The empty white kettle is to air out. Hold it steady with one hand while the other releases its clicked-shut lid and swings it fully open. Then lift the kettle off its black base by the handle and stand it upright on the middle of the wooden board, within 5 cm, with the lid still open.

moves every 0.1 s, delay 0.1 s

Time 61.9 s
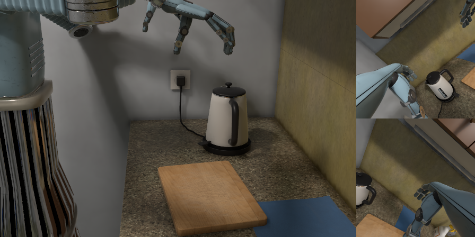C521 R517550511500600500600500509108t516523626i525655627m507655627r489656622l472656603e464511432 L489549597500600500400500491108t516477626i525345627m506345627r489344622l472344603e405549631

hold
Rt507504501i500504499m500501500
Rt536527500i501518492m500513499r500505499
Rt559558483i502532480m499537490r498520493l496505495
Rt552581457i503538469m498544482r495533484l491510489
Rt512585439i503529470m498543468r493536476l486517478
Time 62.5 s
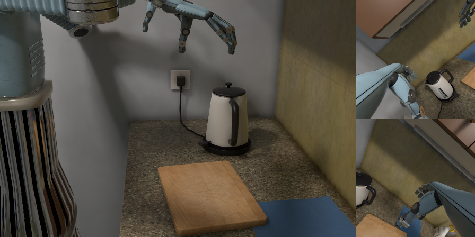C521 R517550511500600500600500509107t555550625i526675618m506674625r488664620l471657602e464511433 L489549597500600500400500491108t516477626i525345627m506345627r489344622l472344603e405549631

Rt485559453i502514481r494527475l487516477
Rt480528478i501504493m500509488r497511487l493508489
Rt488509495i500497504m500499500r499504494l497503495
Rt496502499i498477522m500486515r500496505l499500499
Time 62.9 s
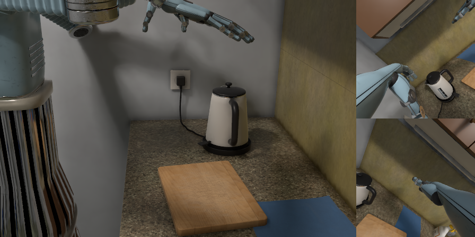C521 R517550511500600500600500509058t567635564i529703589m505715595r481703593l457672584e464511433 L489549597500600500400500491108t516477626i525345627m506345627r489344622l472344603e405549631

Rt501498502i496447528m500458528r502474521l502489510
Ri496436515m500436522r504445526l506465520
Rt501498503i498450500m500443508r504436516l508445513
Rt501498502i499475496m500460497r503453502l506453501
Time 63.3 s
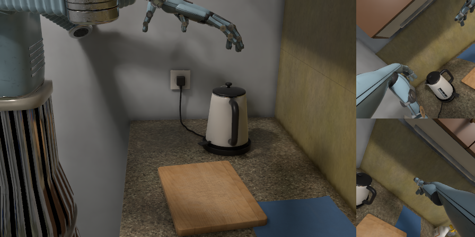C521 R517550511500600500600500509007t565635565i525649618m505669624r483672615l460656598e464511433 L489549597500600500400500491108t516477626i525345627m506345627r489344622l472344603e405549631

Ri500490498r501477498
Ri500497499r501491498l501493498
Rr500495497l501496498
hold
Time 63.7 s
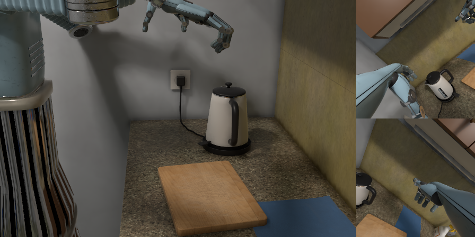C521 R517550511500600500600500509000t566634567i524624613m505630621r486624617l466609600e464511433 L489549597500600500400500491108t516477626i525345627m506345627r489344622l472344603e405549631

Lr500512503l500503502
Rl500499499 Lr499547501l502530515
Li501500500r500578477l507571508
Lr502573450l509585471
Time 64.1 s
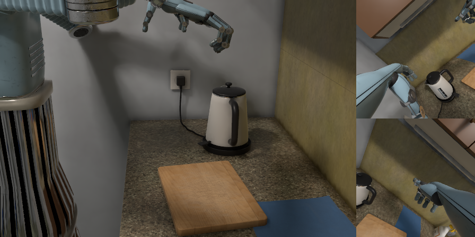C521 R517550511500600500600500509000t566633567i524623613m505630621r486621614l467606598e464511433 L489549597500600500400500491108t516477626i525345627m506345627r488364626l473354610e405549631

Lr502540454l504556448
Lr502512474l502520460
Lr501502493l500502481
Lt500501499r500501497
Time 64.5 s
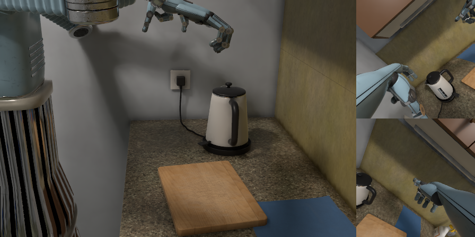C521 R517550511500600500600500509000t566633567i524623613m505630621r486621614l467606597e464511433 L489549597500600500400500491108t516478627i526345627m506345627r490437575l479439571e405549631

Lt500500499r500500498l501499496
R500504500e500512501 L500504500l501500498e499502501
R500510500e500524502 L500510500t500501500l501500498e498507502
R500516500e500531502 L500516500e498512503
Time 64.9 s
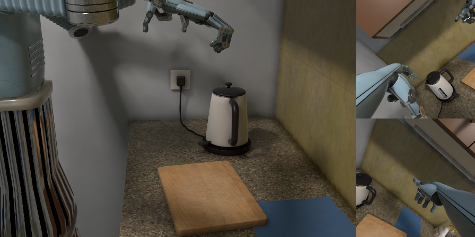C521 R518551511500600500600500509000t566633567i524624613m505630621r486621614l467606597e464513433 L489549597500600500400500491108t516475626i526345627m506345627r491437572l479439564e404550632

R500520500e500535502 L500520500e498516503
R499525500e500538502 L499525500e496520502
R499524500e500535502 L499524499e497520502
R500521500e501530502 L500521499e499518502
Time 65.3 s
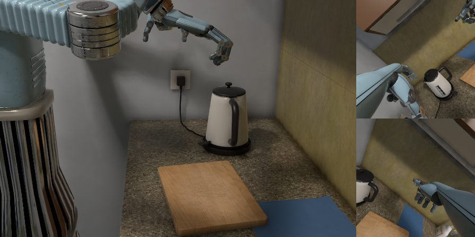C521 R517560511500600500600500509000t566633567i524624613m505630621r486621614l467606597e464528434 L489559597500600500400500491108t516477626i526345627m506345627r491437571l479439563e403557633

R500520500e501528502 L500519500e500518502
R500521500e501530502 L500521500e500519501
R500521500e501530502 L500521500e500519501
R500521500e501529502 L500520500e500519502
